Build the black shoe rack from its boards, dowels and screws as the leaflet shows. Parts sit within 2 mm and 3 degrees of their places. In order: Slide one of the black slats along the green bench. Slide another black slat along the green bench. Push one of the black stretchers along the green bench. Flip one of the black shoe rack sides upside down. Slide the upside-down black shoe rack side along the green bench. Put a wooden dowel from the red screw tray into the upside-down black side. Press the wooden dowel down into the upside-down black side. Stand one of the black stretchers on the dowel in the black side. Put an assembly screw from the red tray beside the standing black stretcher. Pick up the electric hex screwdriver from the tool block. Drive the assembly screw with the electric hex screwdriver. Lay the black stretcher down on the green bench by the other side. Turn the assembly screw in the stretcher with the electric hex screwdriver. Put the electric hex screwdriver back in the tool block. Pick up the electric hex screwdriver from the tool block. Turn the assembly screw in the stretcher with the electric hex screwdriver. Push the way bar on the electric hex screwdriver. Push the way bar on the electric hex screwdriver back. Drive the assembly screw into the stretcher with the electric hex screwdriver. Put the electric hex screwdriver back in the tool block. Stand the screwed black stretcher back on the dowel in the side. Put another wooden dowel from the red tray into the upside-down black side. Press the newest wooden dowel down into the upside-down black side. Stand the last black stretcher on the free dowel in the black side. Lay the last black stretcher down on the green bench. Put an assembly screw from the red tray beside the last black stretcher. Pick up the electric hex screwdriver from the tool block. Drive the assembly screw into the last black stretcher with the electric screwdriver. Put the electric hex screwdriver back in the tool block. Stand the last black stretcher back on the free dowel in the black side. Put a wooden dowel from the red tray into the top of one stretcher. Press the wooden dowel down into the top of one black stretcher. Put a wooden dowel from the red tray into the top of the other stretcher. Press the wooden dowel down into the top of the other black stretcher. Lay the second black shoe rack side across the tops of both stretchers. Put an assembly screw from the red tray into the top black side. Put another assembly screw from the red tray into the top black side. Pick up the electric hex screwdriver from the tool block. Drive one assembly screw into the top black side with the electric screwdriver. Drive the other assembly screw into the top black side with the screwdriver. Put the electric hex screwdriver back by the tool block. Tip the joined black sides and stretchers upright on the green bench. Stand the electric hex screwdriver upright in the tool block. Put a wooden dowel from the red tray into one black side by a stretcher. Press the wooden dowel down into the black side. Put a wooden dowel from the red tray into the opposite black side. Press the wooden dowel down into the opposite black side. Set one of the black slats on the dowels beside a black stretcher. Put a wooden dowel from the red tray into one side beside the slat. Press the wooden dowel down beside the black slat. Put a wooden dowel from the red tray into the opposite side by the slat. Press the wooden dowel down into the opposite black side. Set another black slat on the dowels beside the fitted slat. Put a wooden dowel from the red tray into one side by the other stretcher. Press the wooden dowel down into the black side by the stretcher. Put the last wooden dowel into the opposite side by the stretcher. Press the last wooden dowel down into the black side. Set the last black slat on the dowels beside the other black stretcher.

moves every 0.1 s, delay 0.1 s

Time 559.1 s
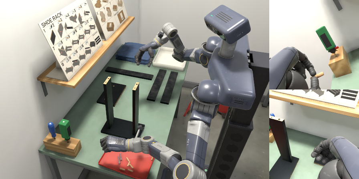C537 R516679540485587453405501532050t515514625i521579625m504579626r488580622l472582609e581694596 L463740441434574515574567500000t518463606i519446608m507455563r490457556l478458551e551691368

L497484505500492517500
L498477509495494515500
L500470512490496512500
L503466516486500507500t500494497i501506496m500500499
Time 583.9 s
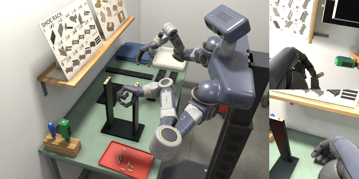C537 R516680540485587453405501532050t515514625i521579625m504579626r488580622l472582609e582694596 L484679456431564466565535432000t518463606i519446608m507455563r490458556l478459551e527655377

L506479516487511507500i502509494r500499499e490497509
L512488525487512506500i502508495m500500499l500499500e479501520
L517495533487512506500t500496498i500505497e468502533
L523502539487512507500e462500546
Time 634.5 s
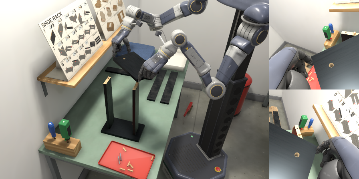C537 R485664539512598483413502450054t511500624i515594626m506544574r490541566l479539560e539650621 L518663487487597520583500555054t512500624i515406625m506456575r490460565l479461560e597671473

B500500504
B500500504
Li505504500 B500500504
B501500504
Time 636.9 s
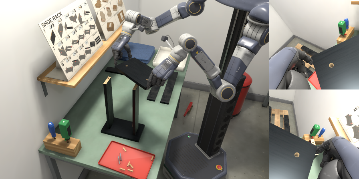C537 R488664520514598485420502439054t512500624i515594626m506544574r490541566l479539560e530650608 L527663472484597519575499566054t512500624i515406626m506456575r490460565l479461560e607671468

B500500508
Rt527505499 Li504503501 B500500508
Ri504498500 Lt526496499 B500500508
B500500507
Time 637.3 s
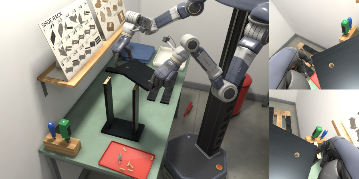C537 R488664517514598485422502437054t511499624i515594626m506544574r490541566l479539560e529650605 L529663470484597518574499567055t512501624i515406625m506456575r490460565l479461560e609671468

B500500507
B500500506
B500500506
B500500506
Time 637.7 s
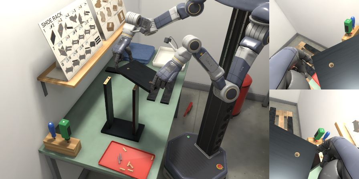C537 R489664514515598485423502436054t512500624i515594625m506544574r490541566l479539560e528650603 L531663468484597518572500569054t512500624i515406625m506456575r490460565l479461560e611671467

Rt528505500 B500500505
Lt527496500 B500500504
B500500504
B500500503
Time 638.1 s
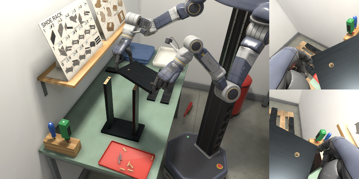C537 R490664511515598486424502435054t512500624i515594625m506544574r490541566l479539560e527650601 L532663466483597518571500570054t512500624i515406625m506456575r490460565l479461560e612671467

B500500503
hold
Ri503497501 Li504504502 B500500502
hold
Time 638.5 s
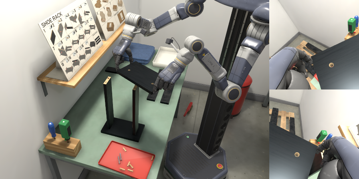C537 R490664510515598486425502434054t512500624i515594625m506544574r490541566l479539560e527650600 L533663465483597517571500571054t512500624i515406625m506456575r490460565l479461560e613671467

Lt527497499 B500500501
B500500510
B500500526
Li504504500 B500500542
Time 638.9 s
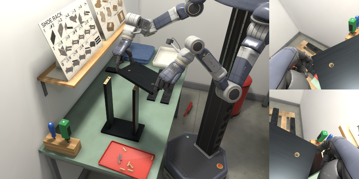C537 R491664508515598486426502433054t512500624i515594625m506544574r490541566l479539560e526650599 L534663464483597517570500572054t512500624i515406626m506456575r490460565l479461560e614671467

Rt527504499 B500501548
B500501544
B500500530
hold
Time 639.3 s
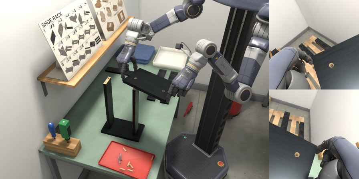C537 R498664489517598488435502424054t511500624i515594625m506544574r490541566l479539560e521650584 L546663451481597515560500580054t512500624i515406625m506456575r490460565l479461560e626671465

hold
hold
hold
hold
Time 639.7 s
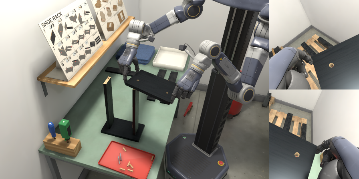C537 R499664487517598488437502422054t511500624i515594625m506544574r490541566l479539560e520650582 L549663450480597514558500581054t512500624i515406625m506456575r490460565l479461560e627671465

Ri503497501
Li503503501
hold
hold
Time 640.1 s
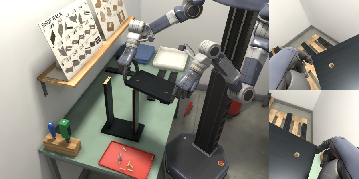C537 R499664487517598488437502423054t511500624i515594625m506544574r490541566l479539560e520650582 L549663450480597515558499581054t512500624i515406625m506456575r490460565l479461560e627671465

Lt527496499
hold
Rt528504499
hold
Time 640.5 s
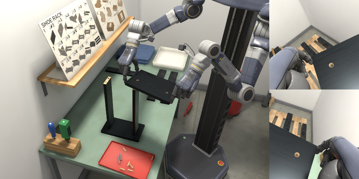C537 R499664487517598488437502423054t512500624i515594626m506544574r490541566l479539560e520650582 L548663450481597514558500581054t512500624i515406625m506456575r490460565l479461560e627671465

R511499494 L494499509
R508499495498500499500 L492499512501499502500t527496499
R503500497498499499500 L488499516501498501500i504503501
R499500500498498498500 L485499519501497501500
R495500502498497498500 L482499522501496502500i504504501
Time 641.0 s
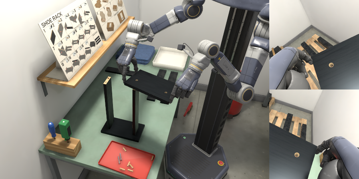C537 R497664488517598488438501422054t512499624i515594626m506544574r490541566l479539560e520650583 L547664451481597514557499582054t512500624i515406625m506456575r490460565l479461560e626671465

R492500503499497499500i504498501 L480499525500495502500
R489501504499496499500 L477499528500495502500t527497499
R487501504498495499500 L475499529501494502500
R486501505498495499500 L474499530501494502500
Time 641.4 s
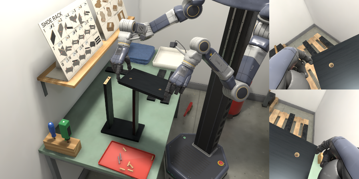C537 R489665492518598489443501418054t512500624i515594626m506544574r490541566l479539560e520649585 L541664458480597513552500585054t512500624i515406625m506456575r490460565l479461560e621669467

R486501505498495499500 L474499530501494502500
R486501505498495499500i504498500 L474499530500494502500
R487500504499495499500 L475499530500494503500
R487500504499495499500e495491497 L475498529501494503500t527496499
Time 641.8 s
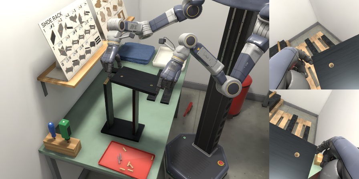C537 R477666497518598490450500413054t512500624i515594626m506544574r490541566l479539560e519647585 L532665468479597511545500589054t512500624i515406625m506456575r490460565l479461560e613666471

R487501504498495499500e495491497 L474498529501494503500
R487501504498495499500 L473498529501494503500
R487501504499495499500 L474498529501494503500
R489502503499496499500 L475500527501494503500
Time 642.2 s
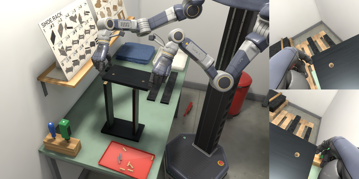C537 R466667502519598491458500409054t512499624i515594625m506544574r490541566l479539560e516642584 L523665478478597508537500593054t512500624i515406625m506456575r490460565l479461560e605662476

R491505502498496499500t528505499 L476502525501495503500i505503501
R497510500498497499500 L481506520501496503500
R503512497499499499500 L486509514501497503500
R508512494 L490508509
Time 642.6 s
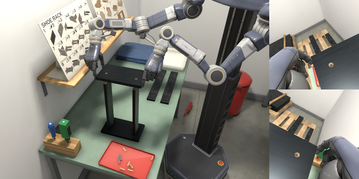C537 R457669506519598492464499407054t512499624i515594625m506544574r490541566l479539560e514639581 L515668486477597506531501595054t512500624i515405625m506456575r490460565l479461560e599658482

R511509493i503499501 L493505506
R513505493 L494501505
Li505504500
hold
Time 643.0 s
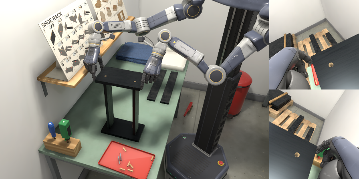C537 R456674506518598493465499406054t511500624i515594626m506544574r490541566l479539560e514640580 L515672487477597506529501596054t512500624i515405625m506456575r490460565l479461560e599659483

Lt527497499
R512500493499501498500 L493496505t528498499
R512501492i503498500 L493499504i506505502
R512503492499501499500 L493502503501500504500e497497499
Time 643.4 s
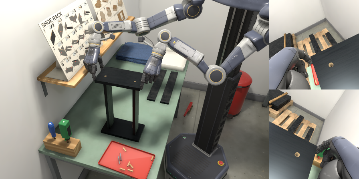C537 R456674507518598492465499406054t511500624i515594626m506544574r490541566l479539560e514640581 L514673488477597506530501596054t512500624i515405624m506456575r490460565l479461560e599659483

R512504492t529506500 L493502503
R512504492 L493500504501500504500
L493498505
L493496505
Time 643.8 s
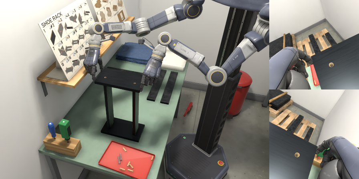C537 R455675506517598493465499406054t511500624i515594625m506544574r490541566l479539560e515641580 L514675487476597506530501596054t512500624i515406625m506456575r490460565l479461560e600660482

hold
Rt529506499i504499501
hold
R513501493 L494496505t527498499
R513502493 L494497505
R513503493t529505499 L494498505
R513504493 L493499505i505505502
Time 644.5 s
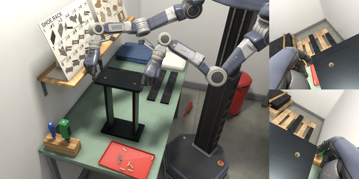C537 R455676506517598492465499406054t511500624i515595625m506544574r490541566l479539560e515641580 L514676487476597506530501596054t512500624i515406625m506456575r490460565l479461560e601660482

R513504493 L493500505
R513504493 L493500506
R512506493 L493502506
R512507492 L493503506i505505501
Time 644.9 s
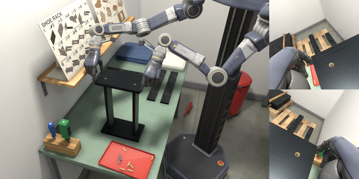C537 R456677506517598492465499406054t511500624i515595625m506544574r490541566l479539560e515641580 L514677487476597506529501596054t512500624i515406626m506456575r490460565l479461560e601661482

R501499500500500500500 L501499500500500500500
Rt529505499i505498500
Ri503498500 Lt523498499i502504500
Rt521502498i498501499 Li501501499
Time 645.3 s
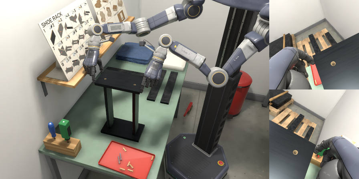C537 R454677507516598493466499406052t518502625i518593626m506544574r490541566l479539560e515640579 L515677486477597506531501595054t517501624i519409627m506456575r490460565l479461560e602661482

Rt520502499i497501500 Lt520497499i500500499
Rt519501499i496501500 Lt519498500i501500500
Rt518501499 Li501500500
R505499498i499500500 L500498501t518498499i501499500
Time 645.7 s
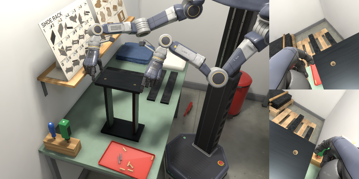C537 R454677507516598493466499406052t518501625i516594625m506544574r490541566l479539560e515641580 L515677486477597506531501595053t517501625i518408626m506456575r490460565l479461560e602661482

R502499499t517500499 L503498500t517498499i500499500
R497498501t515500499 L507497499t515498499i500498500
R494496502t513499499 L510494497t512499500i496498500
R496488501t508499499 L508488497t508499500
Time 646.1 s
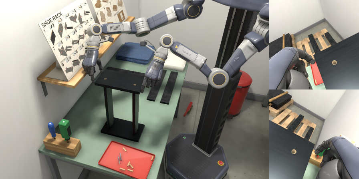C537 R453678508517598493466499406053t523501625i515594625m506544574r490541566l479539560e514640579 L517677486476597506531501595053t523500625i519407626m506456575r490460565l479461560e603663481

R500481501t503499500 L505482499t506500500
R508484500t499500500 L498483503t499501500
R514490500500500499500t490499501 L490490507500500499500t489501500
R520496499500500498500t486499500 L484495511t486501500
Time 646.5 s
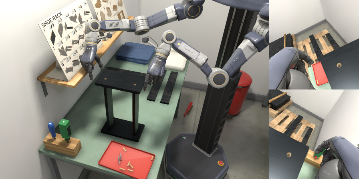C537 R452672508517598492465499406054t530500624i515594625m506544574r490541566l479539560e513637579 L518672486476597506530501595054t531499625i515405626m506456575r490460565l479461560e602661481

R524499498500500498500 L481497513500501499500t488501500
R523500498t494500500 L483498512500501498500t494501499
R519500498500499499500 L487499510
R514501498t499500500 L493501506
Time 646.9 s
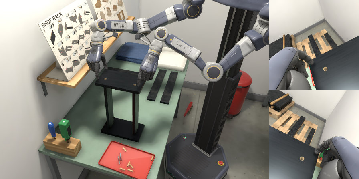C537 R461671507519598492465499406055t516499624i515594625m506544574r490541566l479539560e516643583 L510670491479597506531501595055t516501625i515405626m506456575r490460565l479461560e595655485

R508502499500500499500 L498502502
R504501500
L501500500
hold
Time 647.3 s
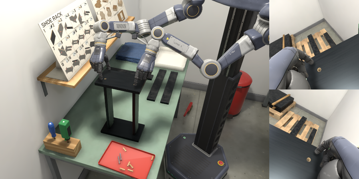C537 R464672506520598492466500406055t515499625i515594625m506544574r490541566l479539560e517645584 L507671493479597506531500595055t515501624i515405626m506456575r490460565l479461560e594653487

hold
R502499500
hold
L503500499
R503499499 L504500498
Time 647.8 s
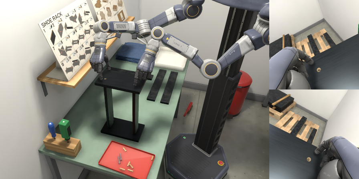C537 R464672507520598492466500406055t515499624i515594625m506544574r490541566l479539560e517645584 L507671493479597506531501595055t515501624i515405626m506456575r490460565l479461560e594653487

hold
R503499499
hold
hold
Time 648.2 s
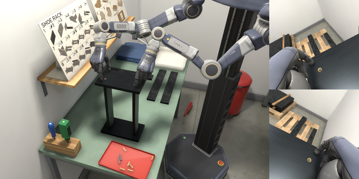C537 R465672506520598492466500406055t515499624i515594625m506544574r490541566l479539560e517645584 L508671492479597506531500595055t515501624i515405626m506456575r490460565l479461560e594653487

L502500501
R503502500 L501502500
R503505500 L501505500
R503506500 L501506500
R503505499 L501506501
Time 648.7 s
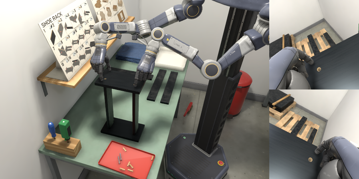C537 R465674506520598492466500406055t515499624i515594625m506544574r490541566l479539560e517646584 L507673493479597507531500595055t515501624i515405626m506456575r490460565l479461560e594654487

R504508499 L500506501
R504510500t500501500 L500508501
R503512500 L499510500
R503514500t502502500 L499512500
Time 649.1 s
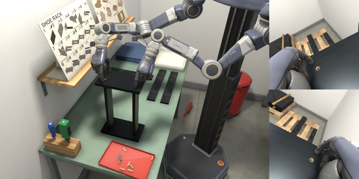C537 R466674506520598493466500406056t513498624i515594625m506544574r490541566l479539560e518646583 L507674493478597507531501595055t515501624i515405625m506456575r490460565l479461560e594654487

R503516499t503502501 L498513501
R503518499t504502501 L498515501500500499500t501499501i501501500
R503520500t505503501i501500500 L498518501
R503523500t506504501 L497521501t502499501
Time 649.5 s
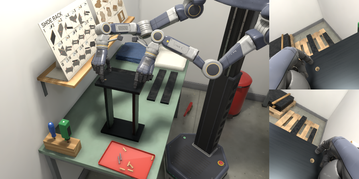C537 R466675505519598493466500406057t511497624i514594625m506544574r490541566l479539560e518646583 L507675493477597507531500595056t514501624i514405625m506456575r490460565l479461560e594654487

R503524500t507504501 L497523502i501502500
R503526500t509505501 L497524502t503498501
Rt510505502 L496526502
R502527500t511505502i502498501 Li502502501
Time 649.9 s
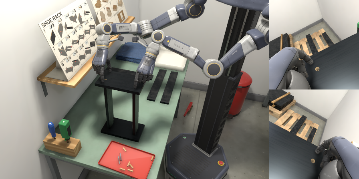C537 R466675505518598494466500406057t510497623i514595625m506544574r490541566l479539560e518646582 L507675493477597508531500595056t514501624i514405625m506456575r490460565l479461560e594654488

R502527500t512506502
Rt514506502 Lt504498500
hold
Rt515507502 Lt505498500i503503501
Rt516507501i502497500 L496527502
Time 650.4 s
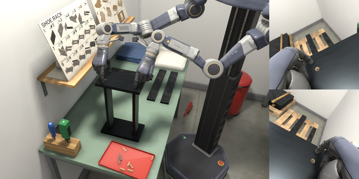C537 R466675505517598494466500406057t510498624i515596625m506544574r490541566l479539560e518646582 L507675493477597508531500595056t513501624i514405625m506456575r490460565l479461560e594654488

R502528500t517507501
Rt518508501i502496501 Lt505497501
R503529500 L495528502t505497501i503504501
Rt517509501 Lt506497501
Rt516510501i501495501
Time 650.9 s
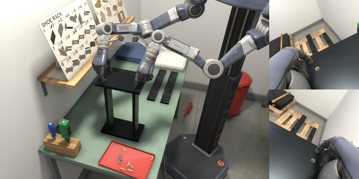C537 R467675506517598494466500406058t514497624i515596625m506544574r490541566l479539560e518646582 L507675493477597508531500595056t514501624i515405625m506456575r490460565l479461560e594654488

Ri501494501
Ri502493501 Li503505502
R501529499t509512501 Lt506497502
R501530499t506512501i502492502 L495529502
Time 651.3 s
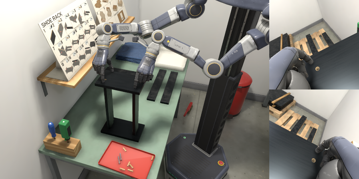C537 R467675506518598493466500406059t521496624i515597625m506544574r490541566l479539560e518647583 L507675493477597508531500595056t514501624i515405625m506456575r490460565l479461560e594654488

Rt503513501i501491502 L495529502i503505501
Rt501513501
Rt500514501i502490501 Lt506497500
Rt499514501
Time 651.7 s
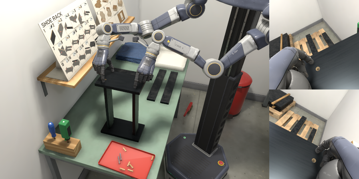C537 R467675506518598492466499406059t523496624i515597625m506544574r490541566l479539560e518647582 L507675493477597508531500595055t515501625i515405626m506456575r490460565l479461560e594654488

Rt497515502i502489502 Li502505500
R501528499t496516502i502489502 L495526503
R500523499t495516502i502488502 L496516502
R498517500t494517501 L499504499
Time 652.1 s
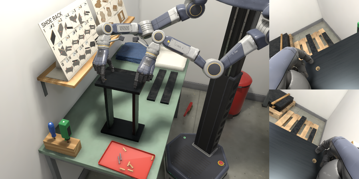C537 R467675505519598492465499406058t521496624i515596625m506544574r490541566l479539560e518647583 L507675493477597508531499595056t516501624i516404625m506456575r490460565l479461560e594654488

R498507500i502488501 L508491492498501498500i501507501
R500497501t491518501 L520482483498503498500t501498500i500506501
R507489502500501500500t491513501 L533484475498505498500t496501500i498498500
R516483503500503502500t494505500i500498500 L543492470498506498500t495502500i498496500
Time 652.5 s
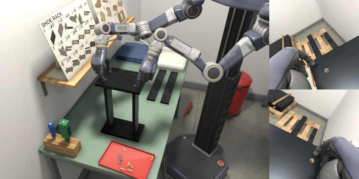C537 R466674506521598493465501406039t515511625i517586626m506544574r490541566l479539560e518647583 L512671488481598507534500594049t520498625i517411626m506456575r490460565l479461560e596656484

R524483504501505503500t500491500i499507500 L547495469498506498500i498496499
R527488504502506502500t502487499i498509499 L547497470498506498500e530517479
R526492504502507502500t503488499 L544498470498507497500
R525494504502507502500i499504499e507507512 L541499469498507497500t500501499i500499500
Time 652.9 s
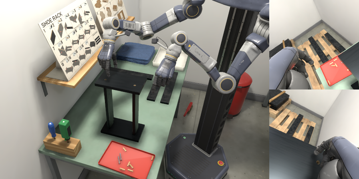C537 R475668507517598493458501409049t514504625i515592626m506544574r490541566l479539560e520650588 L532668474484599506543502590054t515500625i515406625m506456575r490460565l479461560e609665475

R524494504501506502500 L540499468499506497500
R524494504502506502500 L541498468499506496500
R526494504502506502500t500499500 L543498469498506497500
R527493503502506502500 L544498469498506497500
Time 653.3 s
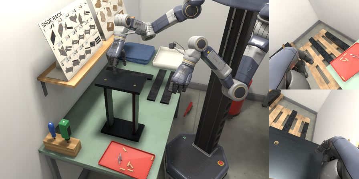C537 R485665509513599494449502414054t515500624i515594625m506544574r490541566l479539560e524653593 L549667460489599505552501585055t515501624i515406625m506456575r490460565l479461560e622671469

R527492504502506502500 L543498469498506497500
R526493504502506502500 L542498469498506497500
R525494503502506502500 L542498469499506497500e526505496
R525494503502506502500 L542498469499506497500
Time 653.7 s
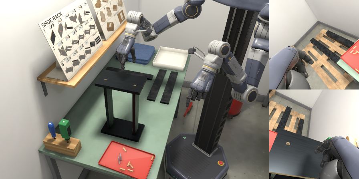C537 R496662511509600496441502419055t515499624i515594625m506544574r490541566l479539560e526656594 L568666446494600503560501580055t515501624i515406625m506456575r490460565l479461560e635676468

R525494504502506502500 L542498469498506497500
R526493504502506502500e498498499 L542498470498507497500
R526493504502506502500 L542497470498506497500
R525493504502506502500 L541497471498506497500
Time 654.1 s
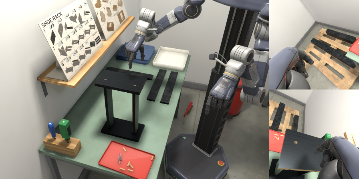C537 R507659512505600497433501426055t515499624i515594625m506544574r490541566l479539560e527656594 L586665432498600501568501574055t515501624i515406625m506456575r490460565l479461560e645678468

R522494503502506501500 L537498474499506497500
R518495503502505501500 L531499478499504498500
R513497502501503501500 L522499484499503499500
R508498502501502501500 L513499490499502499500
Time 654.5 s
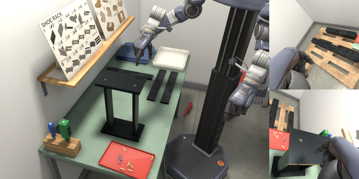C537 R515657513502600500427501432055t515499624i515594625m506544574r490541566l479539560e525655592 L601665421501600499573500569055t515501624i515406625m506456575r490460565l479461560e650677466

R504499502 L506499496
hold
hold
R501500501
